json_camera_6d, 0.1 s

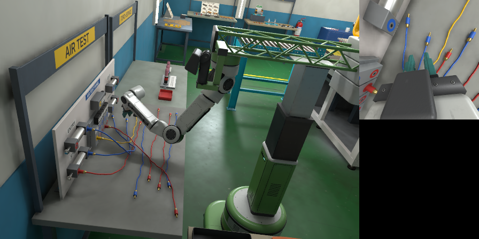R -334 -32 1743, -40 52 75, 80 -21 57, 27. Base. Camera 953, 12 -87 -49
{"arm": {"position": [-0.334, -0.032, 1.743], "rotation": [-0.454, -0.826, 0.334, 0.795, -0.207, 0.570], "gripper": 0.027}, "base": [0.000, 0.000, 0.000]}

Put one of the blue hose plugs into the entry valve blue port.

{"arm": {"position": [-0.332, -0.037, 1.774], "rotation": [-0.329, -0.853, 0.405, 0.881, -0.123, 0.456], "gripper": 0.027}, "base": [0.000, 0.000, 0.000]}
